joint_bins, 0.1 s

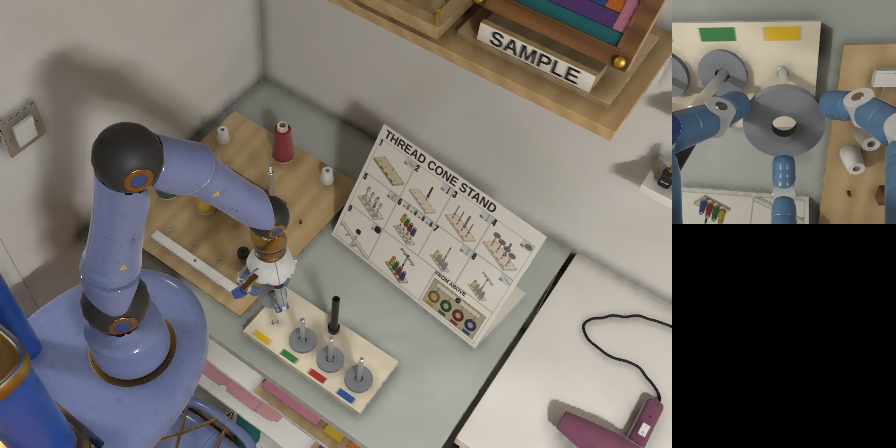R joints 31 8 4 140 -1 32 -85, 314 -128 143, 0 0 -100, 51 86 0, 53, tips 0 -34 146, 30 18 146, -30 17 146. Torso joints 581. Base. Camera -275 -647 1439, 50 32 -80, 59 -81 4

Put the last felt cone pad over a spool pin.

128 130 128 128 128 126 128 69 128 128 128 128 128 128 128 128 128 128 128 128 128
